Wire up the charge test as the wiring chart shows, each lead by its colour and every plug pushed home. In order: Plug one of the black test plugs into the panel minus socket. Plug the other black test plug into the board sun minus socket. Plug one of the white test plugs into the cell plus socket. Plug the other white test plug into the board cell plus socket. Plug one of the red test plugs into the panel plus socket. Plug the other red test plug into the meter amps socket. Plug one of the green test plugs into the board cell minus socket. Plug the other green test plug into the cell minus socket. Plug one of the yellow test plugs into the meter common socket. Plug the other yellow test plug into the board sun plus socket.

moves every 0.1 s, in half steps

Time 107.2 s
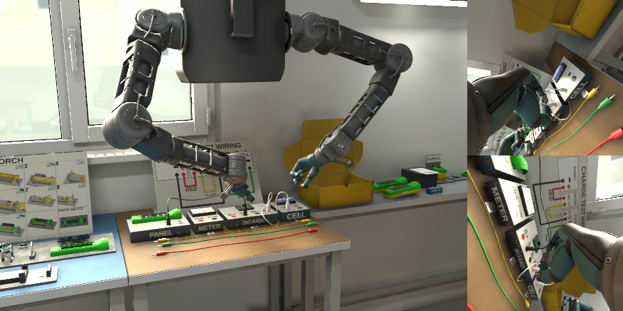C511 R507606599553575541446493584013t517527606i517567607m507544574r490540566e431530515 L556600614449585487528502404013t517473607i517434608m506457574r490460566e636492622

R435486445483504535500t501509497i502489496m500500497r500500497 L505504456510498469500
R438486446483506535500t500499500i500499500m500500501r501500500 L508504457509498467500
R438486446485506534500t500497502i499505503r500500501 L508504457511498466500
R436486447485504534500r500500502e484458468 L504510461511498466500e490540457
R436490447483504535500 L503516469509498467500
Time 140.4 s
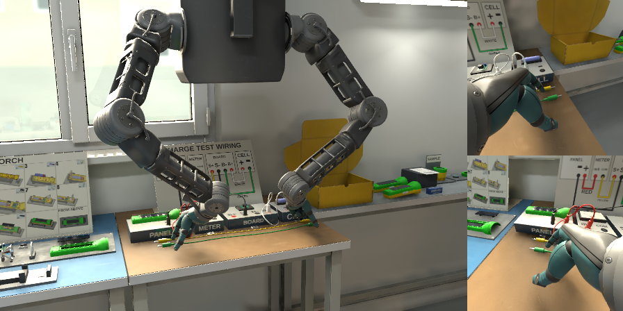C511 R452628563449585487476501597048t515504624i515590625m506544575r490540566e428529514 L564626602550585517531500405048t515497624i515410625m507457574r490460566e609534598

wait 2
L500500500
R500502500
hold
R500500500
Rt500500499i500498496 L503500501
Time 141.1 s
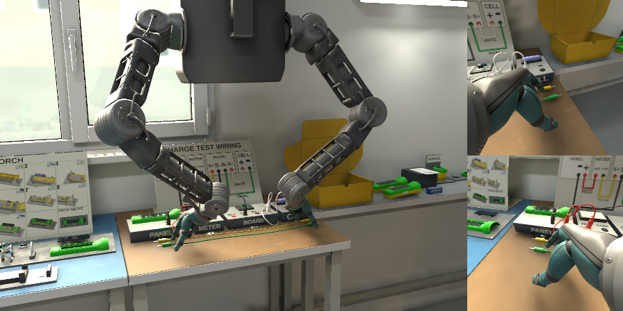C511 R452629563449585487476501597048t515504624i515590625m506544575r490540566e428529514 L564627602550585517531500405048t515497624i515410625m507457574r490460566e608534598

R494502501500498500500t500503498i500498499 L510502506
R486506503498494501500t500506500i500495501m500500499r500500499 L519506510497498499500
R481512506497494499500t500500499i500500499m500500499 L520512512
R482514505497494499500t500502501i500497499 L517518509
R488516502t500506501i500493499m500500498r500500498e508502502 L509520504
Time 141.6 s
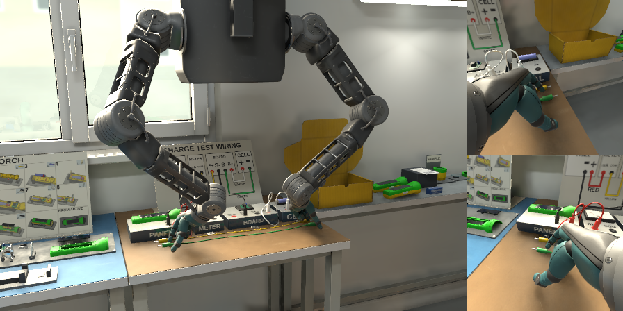C511 R448631564450585484472502596043t515507623i515586623m506544574r490540566e427530515 L568629605550585516532499405048t515497624i515410625m507457574r490460566e610533600

R494516501500498500500t501512500i501489499m500500497r500500497 L504518500
R500516500t500506500i500495499m500500497r500500497 L503510494
R502516495t500499500i500499500m500500497r500500497 L504504486
R504512482t498488499i499508500m500500503r500500503 L504500479
R503510477t498485497i499509500 L505500481
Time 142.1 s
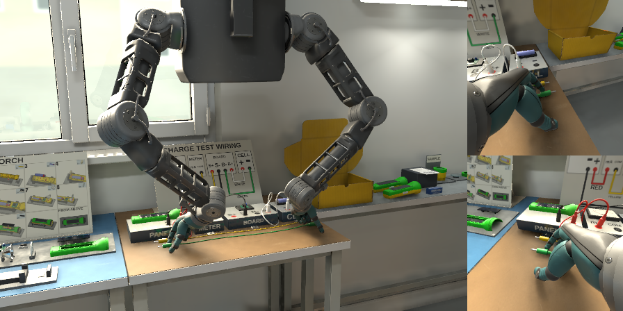C511 R448633564450585484471502596032t519516623i516582622m506544571r490540562e429530515 L569632603550585516532499405048t515497624i515410625m507457574r490460566e609534599

R500508484t495485496i498509499m500500504 L502498492
R496506497t497495496i499499494 L499496503t500499498i500504496
R494504510t499510492i500487486 L496496514t501492493i501512483
R494504515t501517487i501486488 L497498515t501488484i501511484
R496500514t501515489i501489493 L497500515t500490485i501509489
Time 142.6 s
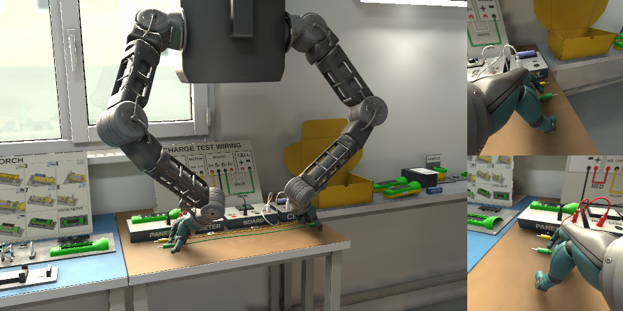C511 R448634563450585483472502596031t516514613i516577609m506544574r490540566e429530515 L569631603550585516532499405033t517488617i516422611m507457574r490460566e609534599

R496500514t501510494i500496499 L496502514t500491490i501508497
R494504510t500502498i500500499 L500504512t500492496i500505499
R491508505t501505498i501497498m500500498r500500499 L505510509t500496498i500501499
R493512499503500501500t500501500i500497500m501500500r500500501 L508514507503500501500t501494498i501505498m500500498r500500498
R495516498i500497501m500500501r500500501 L506518506t500499500i500502500m500499500r500499500
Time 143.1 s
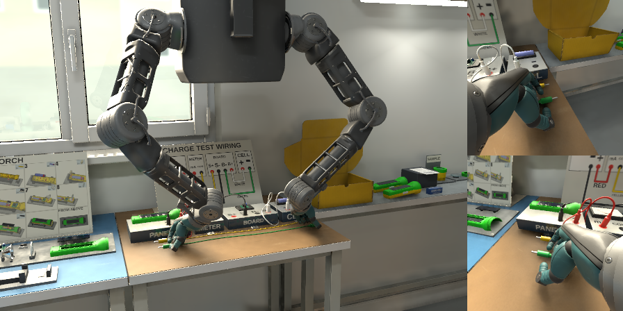C511 R446635565450585484471501596018t517524606i517571607m506544573r490540565e429531517 L569633606550585517532500405019t517477606i517429607m507457574r490460566e609534600

R496516500t500501500i500498500m500500501r500500501 L503518505i500501501m500500501r500500501
R498514501t501507498i501493497m500500497r500500497 L502516503t500500501i500502500m500500501r500500501
R498514501t500501500i500498500m500500499r500500499 L500512500t501494499i501507498m500500497r500500497
R500514500t499504500i500496500m500500498r500500498 L500508500t501500500i500499500m499500500r499500500
Rt499504500i501496500m500500497r500500497 Lm500500501r500500501
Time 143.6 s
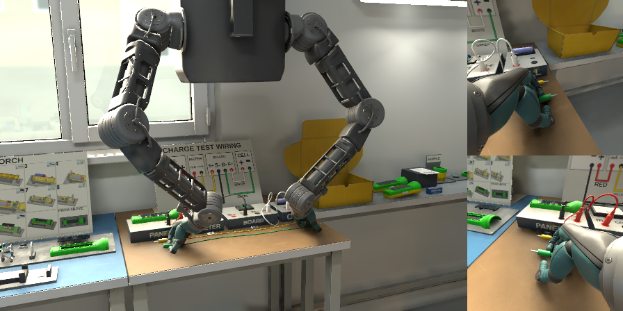C511 R445637566450585485471500596013t519526605i518566605m506543573r490540564e429532518 L570636606550585517532500405013t519474605i518435606m506457572r490460564e607535600

Rt499502501i500497501 Lt498503501m500500502
Rt499506499i501494499m500500497r500500497 L502504503t499497501i500503501
R498512497498500501500t499510498i501491498m500500497r501500497
Rt499511497i501491497m500500497 Li500504501
Rt499509498i501493498m500500497r501501497 Lt498496501i500504501
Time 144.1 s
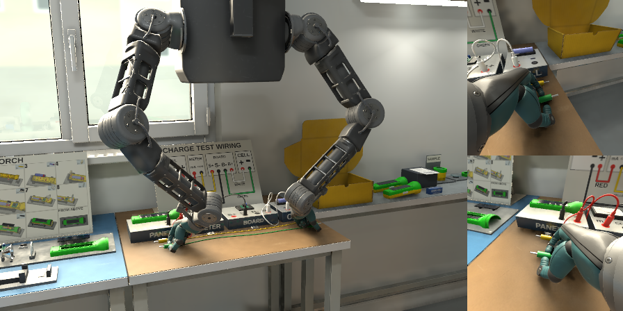C511 R445637566451586485471500596001t519534603i519558604m506544567r490540560e429532518 L569636607550585517532500405012t519473606i518435607m506457574r490460566e607535600

Rt500508498i501493498m500500497 Li500504501
Rt499508498r500501497 Lt498496500i500504501
Rt499508497i501491498m500501498 Li501505500
Rt499509497r500501498 Lt499496500
Rm500501499r500501498 Li500504500
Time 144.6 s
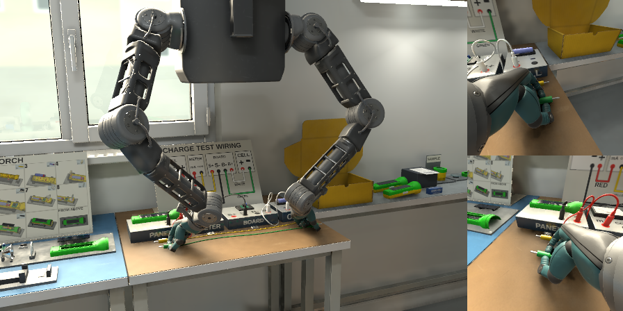C511 R445637566450585485471500596000t519536604i519558605m507544563r490542557e429532518 L569636607550585517532501405006t519469606i519440607m506457574r490460566e607535600

Lt499502501i500504501
Lt499499500i500502500
Lt499493497i501506497m500500498r500500497
Lt500487495i502510495m500500497
Lt500488495i502511495m500500497r500500497
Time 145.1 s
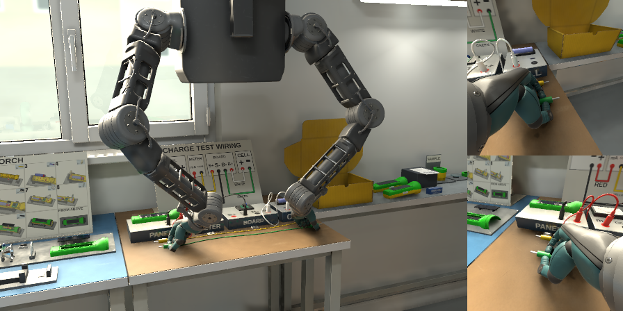C511 R445637566450585485471500596000t519536604i519558605m506545563r490543556e429532518 L570636607550585517532501405001t519466605i519444606m506457572r490459564e607535600

Lt500488495m500500497r500500497
Lm500500497
Lm500500497r500500497
Lm500500497r500500497
hold
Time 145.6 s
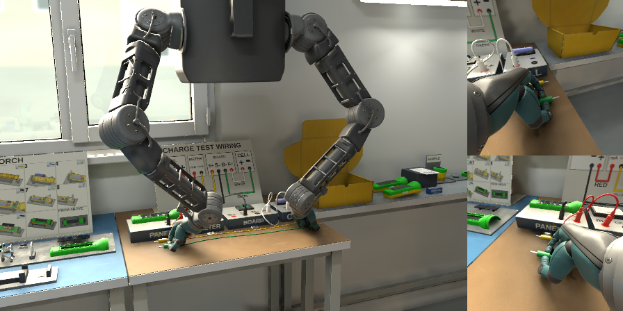C511 R445637566450585485471500596000t519536604i519558605m506545563r490543556e429532518 L569636607550585517532500405000t519466606i519444607m506457567r490459559e607535600

R499506494t501515493i503486494 L502498499t501483491i503515491m500500497r500499497
R499496494t501516492i503485493 L502488499t501482489i503517489m500500497
R501482490t501517491i503484492 L502476495t501482490i503516490
R504468486t501518490i504483490 L502466487t500487493i502512493m500499498r500499499
R511464478t500514492i503486492m500500499 L502464476t500491496i502508496r500499499
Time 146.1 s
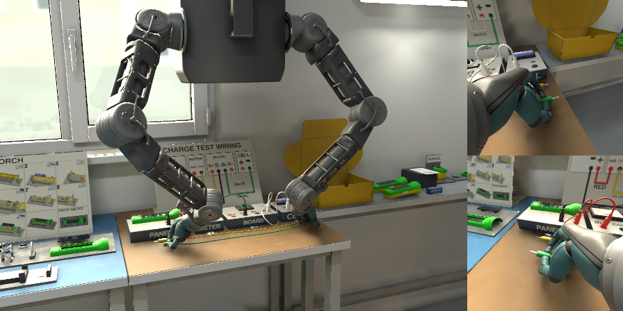C511 R446634565450585484471501596000t519536605i519557607m506545563r490543556e428531516 L570633606550585517532500405000t519465606i519444607m506456564r490458557e610533600

R518466467t500509495i502490495m500501498r500501499 L505466463m500499499r500499499e514486481
R521470463t500507496i502492496m500501499 L503470457r500499499
R518474467 L504476461
R512484480r500500501 L501484477
R504494491 L501494490
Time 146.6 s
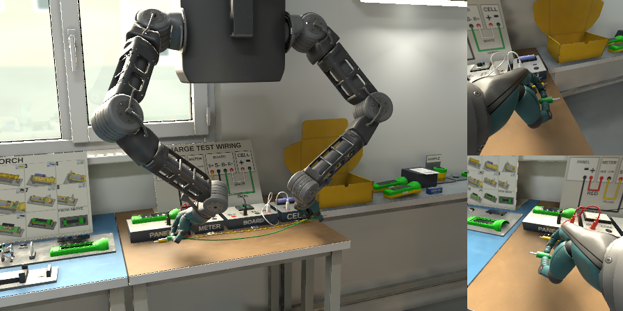C511 R450626557450585484472501596001t519536606i520557607m506546562r490544555e427526511 L570625597550585517532500405001t518466606i521444607m506455562r490457555e612531596

R501500497
hold
hold
hold
R510490510502500492500 L498492505500500509500
R522480520505500484500 L498482513499502519500
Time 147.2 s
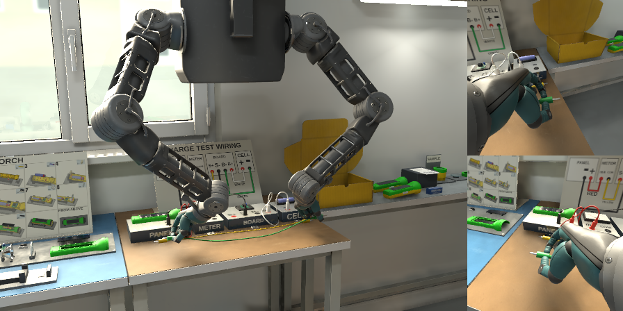C511 R450626557450585484471501596001t519536606i520557607m506546562r490544556e427526511 L571624596549585517532501405001t518466606i521444607m506455562r490457555e613530597

R534472529507498476500 L499472519497504527500
R540468535509498472500 L498466522498504533500
R543462540510498469500 L497462523497504536500t502490495
R545462539511500466500 L495462524498502538500
R546462541511500466500 L495464524498504538500
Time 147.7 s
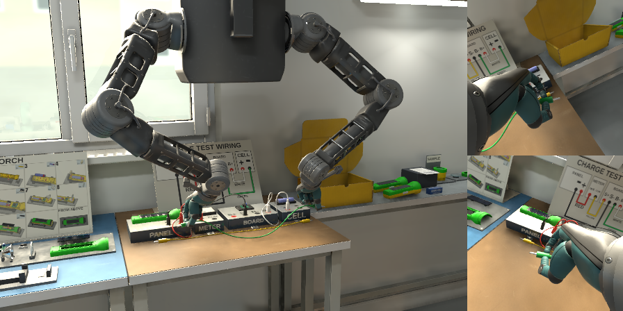C511 R462617567475597492470500596001t519536606i520557607m506546562r490544556e422523509 L568616602521597513528507404001t519466606i521444607m506455562r490457555e624520605

R546462541511500466500 L495464524498504538500t502489494i500510495r500500501
R546462541511498466500e487492498 L497464523498504538500t502490495i499509495
R543464540509498467500e487494498 L497464523498504538500
R545464539509500467500e488496502 L496464521497504536500
R544464542511500466500 L497466523497502536500i502508496
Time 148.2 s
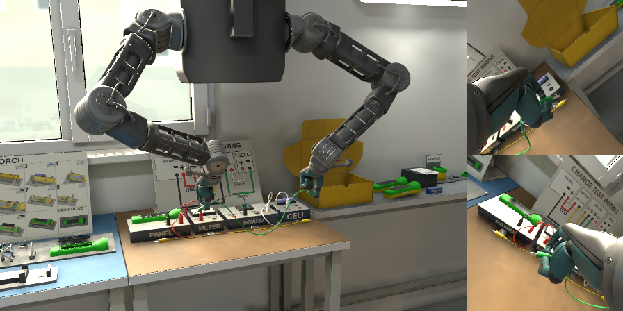C511 R474608577502600500470500595001t519536606i520557607m506546562r490544556e418521509 L566607607492599511521513403001t520466606i519444607m506455562r490457556e632507613

R546466541511500466500 L497466523498502538500
R546468541511498466500 L497468523498504538500
R555476545511498466500t501508496m500499501 L496480525496504539500
R563486552509500467500 L496494530496504539500
R572494558510500469500e531534519 L501504534498504538500
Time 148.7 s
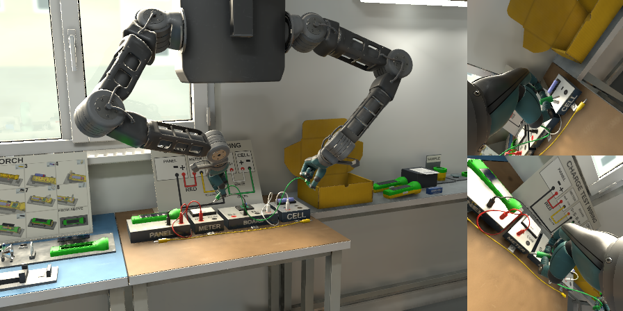C511 R490600590534594511469500595001t519536606i520557607m507545563r490544556e417524513 L563600614456590509512516402001t520465606i520444608m506455562r490457556e635496620

R576500558510498469500e541536520 L499510535498504538500
R577504556508498470500t501508496e541536525 L498512533498504538500
R575502557508500470500t502510495i501490494e540536530 L498514533498504538500
R574502559510500469500t502512494i501488493e541536532 L496514534495504537500
R575504557510500469500t502514493i502486492e544534533 L496514534495504537500
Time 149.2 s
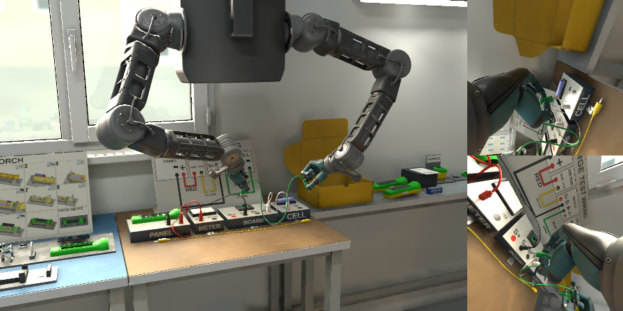C511 R511600606557580519468500595000t520536606i520557607m507545563r490544556e428534520 L562602623429570509503516401001t520465606i520444608m506455562r490457556e635497622

R576504558508500470500t502516491i502485490e549532534 L498514533498504538500
R575504557509500472500t502518490i502483489 L498516533498504538500
R569504553509498475500t502518489 L494522531496504534500
R562502545507498476500 L493528529496504530500
R551502538506500478500e532518533 L491540517499502519500
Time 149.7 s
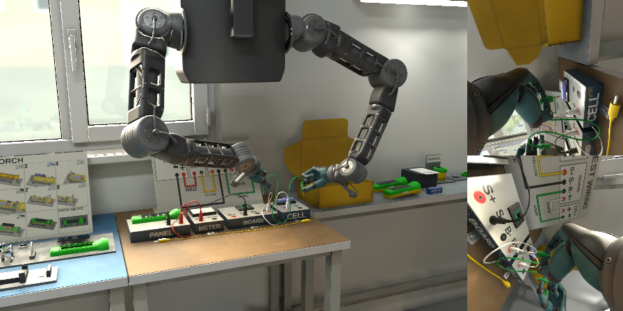C511 R530600621574562526467500594000t520536606i519557607m507545563r490544556e441541529 L560606632411545510495513401001t520465606i520444608m506455562r490457556e631505622

R539502529505500484500e515518535 L489546509500500509500
R526502522503500489500t501516491i503485490e506514531 L489540501t500490495i501510494
R517502514503500494500t501512494i503488493m500501499r500500499e500510525 L494528501t500488494i501512493
R513500507502500495500t500507497i501492496e497508520 L500516500t500491495i501509495r500500499
R507500505e494508517 L500510500
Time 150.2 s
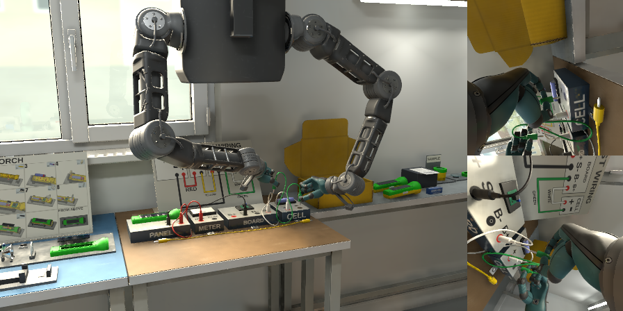C511 R538600626580553528467501594001t520536606i518557607m506546562r490544555e443544536 L558615633409541510495513401001t520466606i521444608m506455562r490457556e627513620

Rt500508496 L500506500
R501500502m500499501r500500501
hold
hold
hold
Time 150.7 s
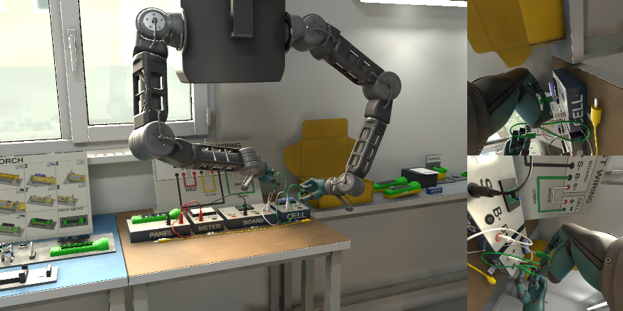C511 R538600627580553528467501594000t520535606i518557607m507545563r490544556e443545537 L558615633410541510495513401001t520466606i519444608m506455562r490457555e627514620

L498500501497500499500
L498502501490500499500
L498504501487500498500
L500504500487500498500
L499504498490500499500
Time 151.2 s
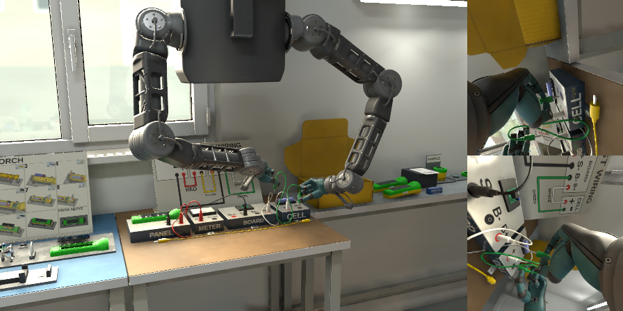C511 R538600627580553528467501594000t520535606i518557607m507545563r490544556e443545537 L558616633410543507495504400001t520466606i519444608m506455562r490457555e628512621

L497506499
L498506501498500501500
L500506500
L500504500
L500504500
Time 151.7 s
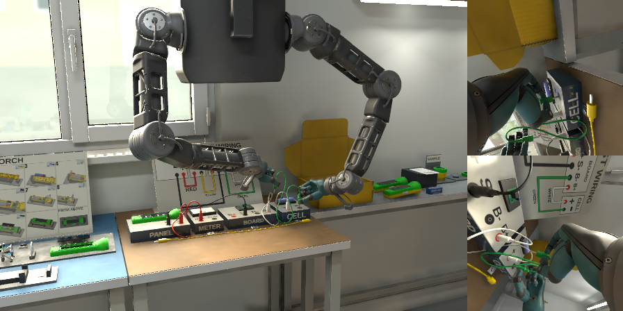C511 R538600627580553528467501594000t520535606i518557607m507545563r490544556e443545537 L558617633410543506495503400001t520466606i519444608m506455562r490457555e627512621

L500506500
L500506500
L500506500
L500506500
L500506500t500490495i502510494r500500501
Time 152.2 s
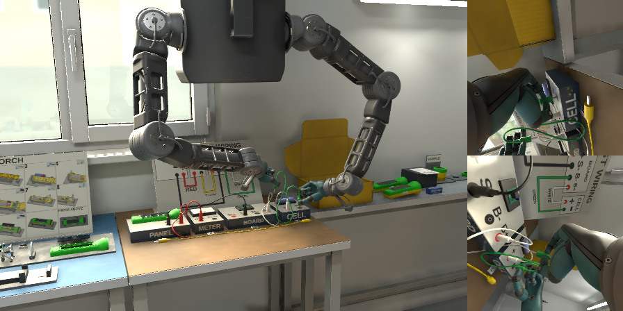C511 R538600627580553528467501594000t520535606i518557607m507545563r490544556e443545537 L557619633410543506495503400001t519466606i519444608m506455562r490457555e627513621

Lt500488494i502512493
Lt501486493i503513491
Lt501484492i502515490
Lt502482491i502517489
L500504496500500500500t502481489i503518488
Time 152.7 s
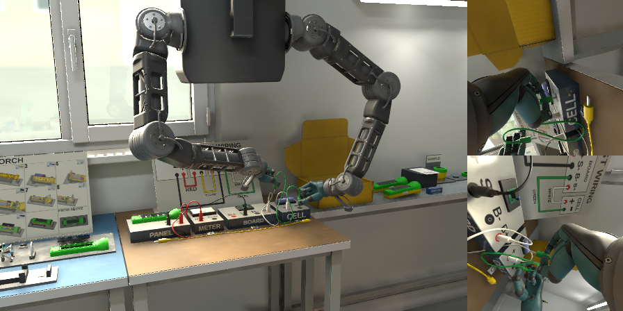C511 R538600627580553528467501594000t520535606i518557607m507545563r490544556e443545537 L557619633410543506495503400000t518465606i519444607m506455562r490457556e626514621

L500508496505500502500
L502512495509500504500
L501516493510500506500
L501512493511500503500
L499510494509500495500
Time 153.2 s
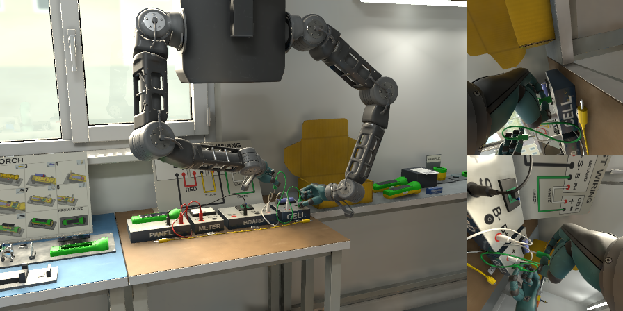C511 R538600627580553528467501594000t520535606i518557607m507545563r490544556e443545537 L558621633409540510495512401000t517464606i519444607m506455562r490457556e624518619

L495510496503500489500
L495510498494502490500
L496510497488500495500
L499510498486500503500
Rt499508496i502492494 L502512499490500510500
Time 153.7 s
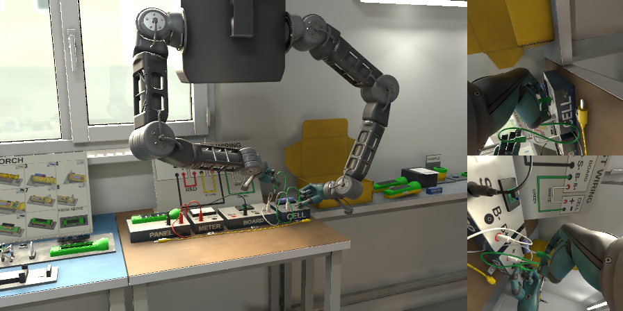C511 R538600627580553528467501594000t520535606i519557607m507545563r490544556e443545537 L558621633410544508494506400000t516464605i519444607m506455562r490457556e625516619

L503512496496500514500
L500510496503500510500
L497506495506500499500
L497506495505500493500
hold
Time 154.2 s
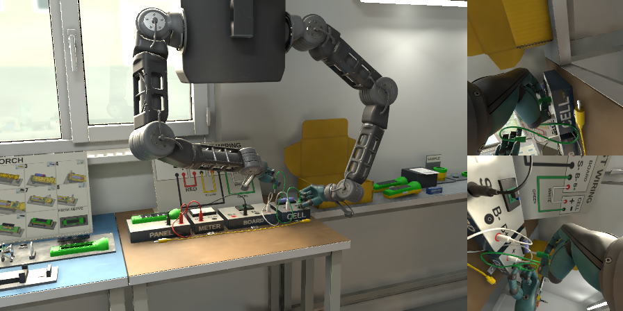C511 R538600627580553528467501594001t519535606i519557607m507545563r490544556e443545537 L558622633409541509494509401000t517464605i519444607m506455562r490457556e624518619

hold
L498504497t504486493i503514492
L499500498501500502500t501495498i501505498
L500498500t500501500i500499500
R497502499 L500496500t500503501i500497500
R490504494503496498500e494498494 L509488500t500505501i500496499
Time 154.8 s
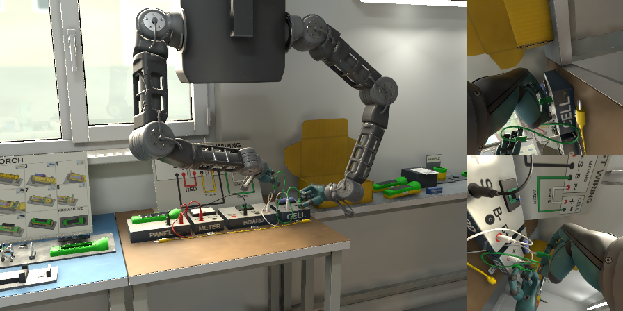C511 R538600627580553528467501594001t519535606i519557607m507545563r490544556e443545537 L558621633409541509495510401004t517467607i519441607m506455562r490457556e624518619

R481506490507490496500e489494488 L522478499499500498500t500508501i499491500m500501505r500502504
R470510483510486494500 L536462494494500494500t500507501m500501506r500501505
R462512482512482493500 L541444486492498491500t500502499m500500507r500501505
R456514479514478492500 L528424477492490491500i499499500m500500506r500501505
R455514477516476491500 L509414467492482491500m500500505r500501504
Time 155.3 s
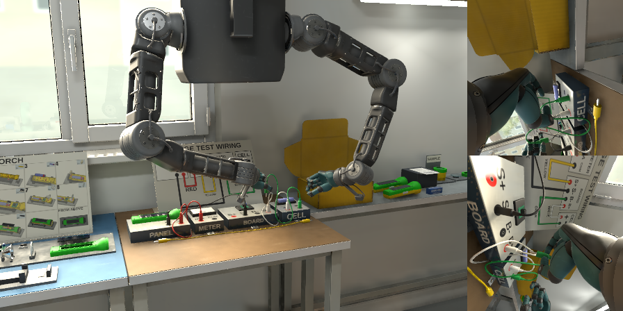C511 R528603623577545545452493588000t519535606i519557607m507545563r490544556e437544536 L566607629412548503499505400013t517473606i517433608m506456572r490459563e632503622

R453514478516476491500 L478420464493476492500t500499500r500501503
R456518479516478491500t501509496i502491495 L449436471497472495500m500500502r500501502
R467530486512484493500t501508496 L424466495498474497500
R483540494509490495500i501491495 L413494517499480498500
R496540500503494498500 L419506523499484498500
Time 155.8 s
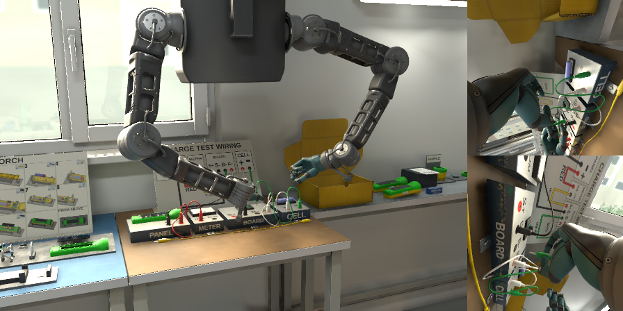C511 R520610619572534561439487578001t519535606i520557607m507545563r490544556e434545539 L549597626416552484520502402013t517473606i517433608m506456574r490460566e635493627

R503536501 L438506516499488498500
R505528502t500509495i501492496 L457504510499492498500
R504520503t500511494i501490495 L474504507500494500500
R503512501t500513493i501488494 L483502507
R502508499t501514492i502486493 L490502503
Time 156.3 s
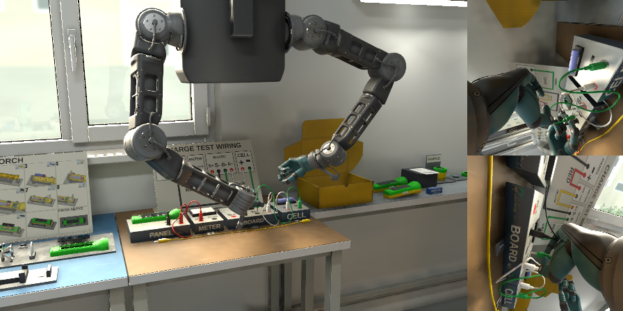C511 R521615620571534561439487578000t518536606i519557607m507545563r490544556e437546542 L541598628418552478526501403013t517473606i517433608m506456574r490460566e633497628

R502506499t501516491i503485491
Rt501518489i503483489
Rt502519488i503482488 L500500500
hold
hold
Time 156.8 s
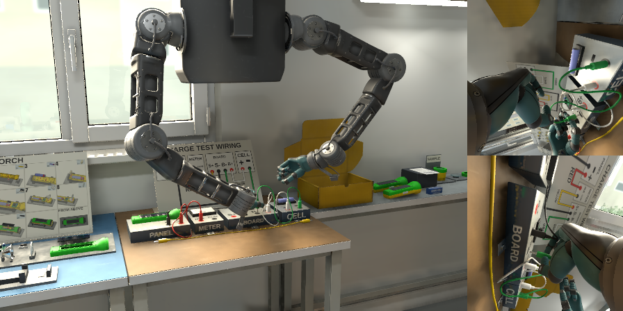C511 R521616620571535561439487578000t519536606i519557608m507545563r490544556e438547543 L540598628418552479526501403013t517473606i517433608m506456574r490460566e633498628

Rt501515491i503485491
R500500500497500499500t500511494i502489494m500501498r500500499
R498500501496500497500t500509496i502491496m500501499
R497502504495500496500
R499504503i501491495
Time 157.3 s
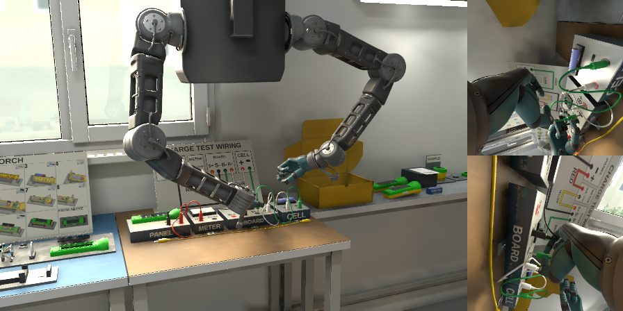C511 R520616620572535560439490579001t518536607i520557608m506546562r490544555e437546542 L540598628418552479526501403013t517473606i517433608m506456574r490460566e633498628

R501504502
R502504499
R500506500
R500506500
R500506500
